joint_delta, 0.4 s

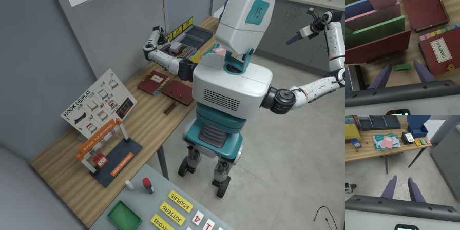R joints 93 42 -58 79 -91 87 -20, 617 -199 341, 42 40 -81, 81 -57 14, 40. L joints 63 76 -65 55 -79 98 -127, 386 581 66, -9 -33 -94, -96 27 0, 78. Torso joints 392. Base. Camera -654 -124 1012, 50 34 -79, 50 -86 -5

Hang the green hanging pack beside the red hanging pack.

L484500497507508481502500 B500500500
